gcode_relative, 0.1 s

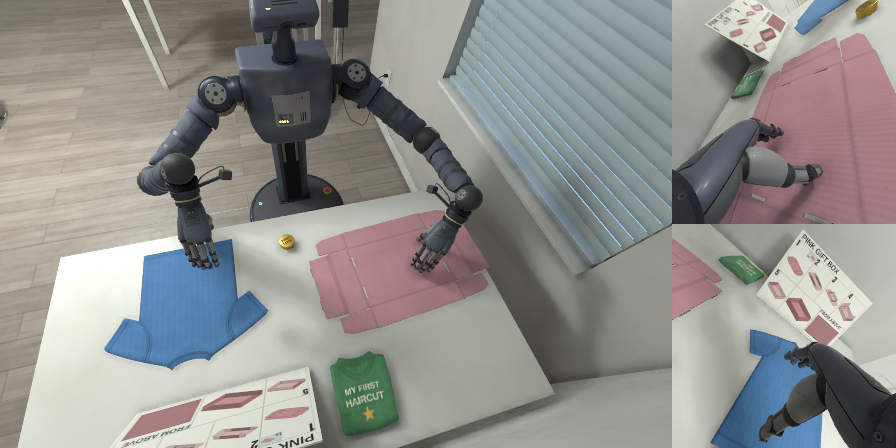R 526 -310 926, 0 0 -100, 100 0 0, 96, tips 15 -12 123, 21 106 124, 4 106 125, -13 107 122, -28 104 102. L 644 310 806, 1 -4 -100, -57 82 -4, 77, tips 52 -17 122, 21 -106 124, 4 -111 124, -13 -112 121, -29 -107 101. Base. Camera 987 -128 1677, -50 18 -85, 27 96 5

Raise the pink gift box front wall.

T2 G91 G1 X0.0 Y0.0 Z0.0 A0.0 B0.0 C0.0 S43.6
T2 M100 (thumb) -4.1 -15.2 -6.3
